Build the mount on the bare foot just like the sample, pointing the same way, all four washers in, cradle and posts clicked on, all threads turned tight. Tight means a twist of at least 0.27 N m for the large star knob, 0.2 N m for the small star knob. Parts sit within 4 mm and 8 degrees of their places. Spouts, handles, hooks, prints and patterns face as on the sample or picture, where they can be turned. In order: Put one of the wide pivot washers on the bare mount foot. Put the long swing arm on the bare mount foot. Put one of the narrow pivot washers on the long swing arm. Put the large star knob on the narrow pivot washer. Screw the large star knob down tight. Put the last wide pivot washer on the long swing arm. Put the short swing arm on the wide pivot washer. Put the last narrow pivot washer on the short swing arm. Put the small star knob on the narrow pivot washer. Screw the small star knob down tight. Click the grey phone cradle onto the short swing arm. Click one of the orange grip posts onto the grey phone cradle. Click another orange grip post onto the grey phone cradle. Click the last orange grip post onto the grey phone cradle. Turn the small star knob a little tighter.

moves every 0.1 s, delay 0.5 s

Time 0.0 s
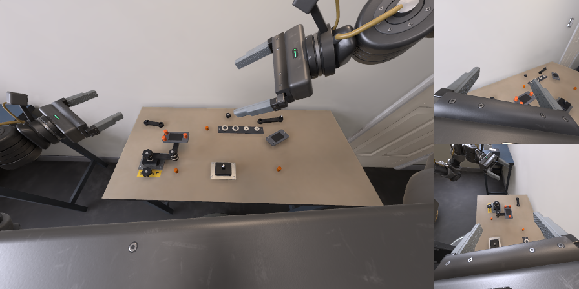C557 R512549319421557523505468595110e623529316 L420575337558515580578517440110e364610244 E497557

hold
R500498500 L500498500
R500492500e500492500 L500492500e500492500
R500483500e500483500 L500483500e500483500
R500475499e500475500 L500475499e499475500
R500470499e500472499 L500470499e497471502
R500472500e500474500 L500472500e498473502
R500474500e500476500 L500474500e499475501
R500477500e500477500 L500476500e500476500
R500477500e500476500 L500476500e500476500
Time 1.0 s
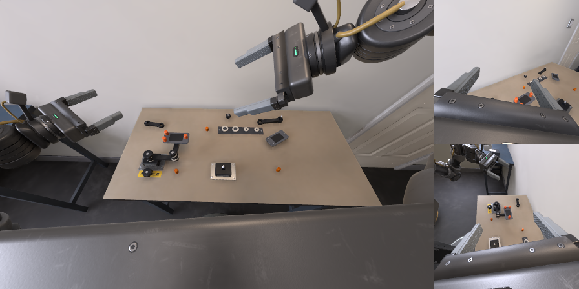C557 R512549319421557523505468595110e623529316 L420574337558515580578517440110e364610244 E497557

R500478500e500477500 L500477500e501478500
R500478500e500478500 L500478500e501478499
R500482500e501481501 L500482500e504482497
R500489500e501487501 L500490500e504488497
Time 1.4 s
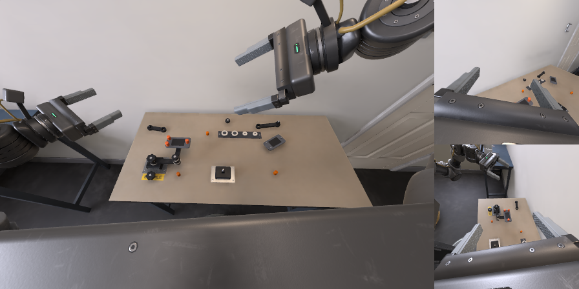C557 R512547319421557523505468595110e623527316 L420573337558515580578517440110e363607245 E497557

hold
L501500500
hold
hold
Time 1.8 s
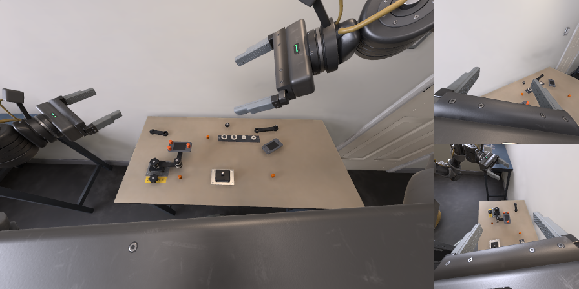C557 R512548319421557523505468595110e623528316 L420573337558514580578517440110e363609245 E497557

hold
B500500498
B500500489
B500500474
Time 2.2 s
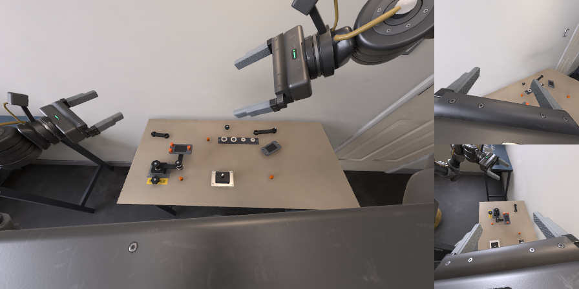C557 R512549319421557523505468595110e623529316 L420575337558515580578517440110e364610244 E497557

R502500500e504496496 B500500457
Re505493494 L503499501 B500500443
B500500433
R502499499e504494495 B500500428
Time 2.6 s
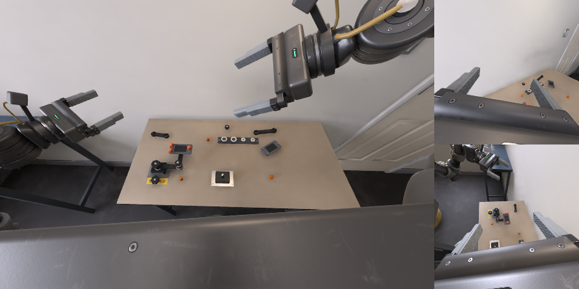C557 R512549319421557523505468595110e623529316 L420575337558514580578517440110e365610244 E497557

B500500427
B500500431
B500500438
R500500500 B500500450
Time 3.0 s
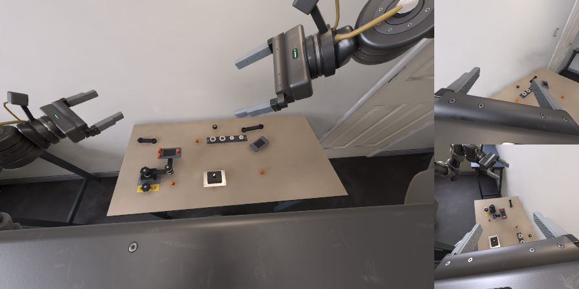C557 R512549319421557523505468595110e624528315 L420575337558514580578517440110e365610244 E497557

Re498503502 B500500464
R499500500 L499500499 B500500481
Re496506505
R497500500e494509508 L497501499
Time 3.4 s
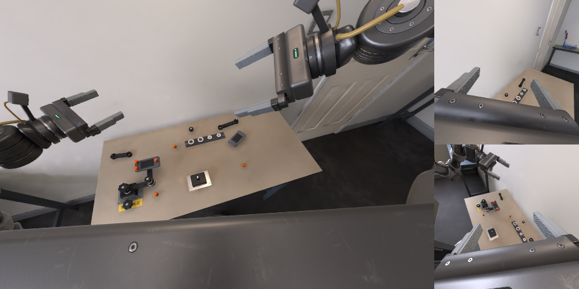C557 R512549319421557523505468595110e623526317 L420575337558515580578517440110e364610241 E497557

hold
hold
L501499500
hold
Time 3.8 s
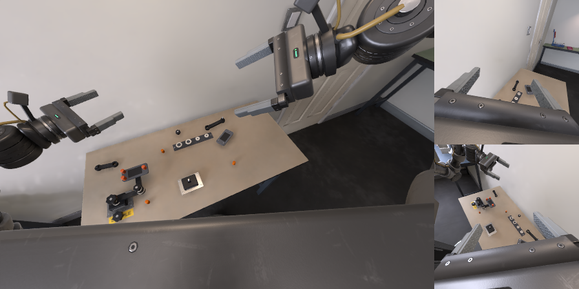C557 R512549319421557523505468595110e624528315 L420575337558515580578517440110e364610244 E497557

hold
hold
hold
hold
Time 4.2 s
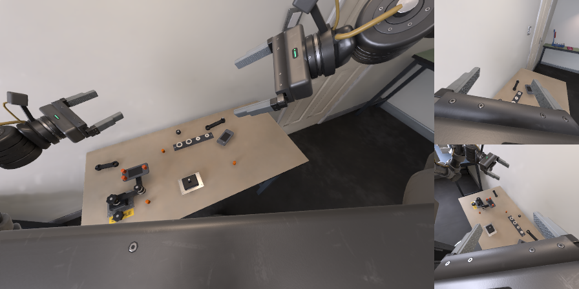C557 R512549319421557523505468595110e623529316 L420575337558515580578517440110e364610244 E497557

hold
E503499
E522496
E552490
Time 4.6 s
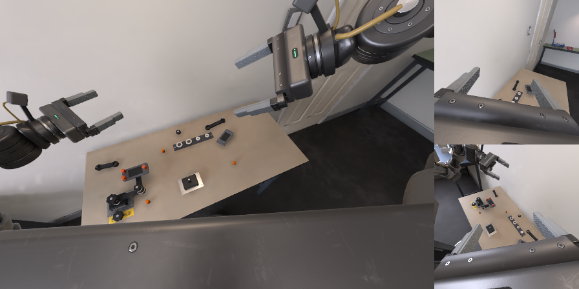C557 R512549319421557523505468595110e623529316 L420575337558514580578517440110e364610244 E497557

E583484
E599481
E593482
E565487
hold
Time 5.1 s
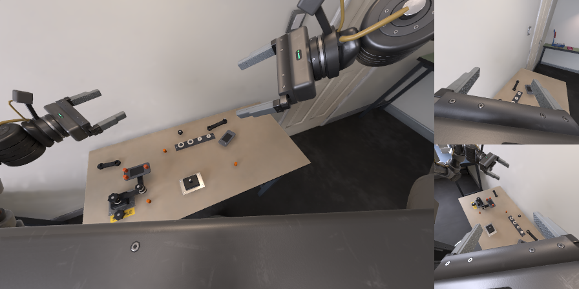C556 R518549318423557529511468594110e629530307 L427575342563514576574517435110e365610253 E501556

hold
hold
hold
hold
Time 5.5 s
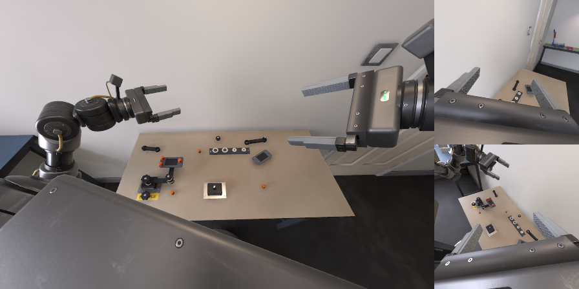C552 R546550307437557553543468585110e646531258 L469576360585514550547517414110e380611298 E521553

hold
R498508504500500500460
R496517510499501501460
R494530519498502502460
R492539525497503503460
R491546529497503503460
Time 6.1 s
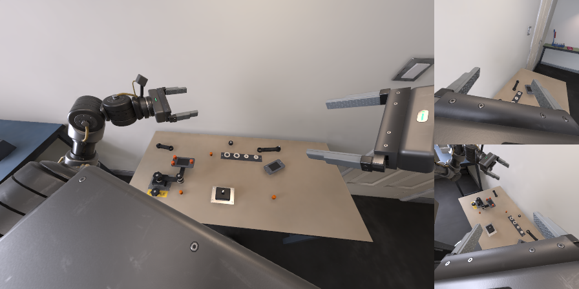C551 R552551303442557558549468581110e648531247 L479576362589514543540517410110e386612307 E525552

R490549530497503503467
R490550531497504503500
R489551531497504503500
R490550531498504503500e485546514
